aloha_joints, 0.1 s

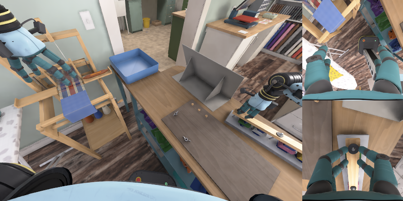R joints 75 73 -80 83 -94 84 -130, 481 -462 96, 0 0 -100, 78 -63 0, 22, tips 18 -17 131, 19 21 132, -19 19 131, -19 -19 131. L joints 154 76 -121 110 115 -114 125, 362 359 363, 0 0 -100, 0 -100 0, 112, tips 19 66 131, 19 -66 131, -19 -66 131, -19 66 131. Torso joints 706. Base. Camera 128 8 579, 62 7 -78, 11 -99 0
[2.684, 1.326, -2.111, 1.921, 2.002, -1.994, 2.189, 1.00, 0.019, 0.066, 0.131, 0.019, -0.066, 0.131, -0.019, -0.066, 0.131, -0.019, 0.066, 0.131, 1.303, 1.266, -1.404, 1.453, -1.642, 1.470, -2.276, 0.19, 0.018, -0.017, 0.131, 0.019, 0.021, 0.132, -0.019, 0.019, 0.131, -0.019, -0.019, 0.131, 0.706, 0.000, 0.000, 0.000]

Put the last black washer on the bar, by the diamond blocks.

[2.684, 1.326, -2.111, 1.921, 2.002, -1.994, 2.189, 1.00, 0.019, 0.066, 0.131, 0.019, -0.066, 0.131, -0.019, -0.066, 0.131, -0.019, 0.066, 0.131, 1.293, 1.263, -1.408, 1.448, -1.643, 1.456, -2.278, 0.17, 0.018, -0.016, 0.131, 0.019, 0.020, 0.132, -0.019, 0.019, 0.131, -0.019, -0.019, 0.131, 0.706, 0.000, 0.000, 0.000]
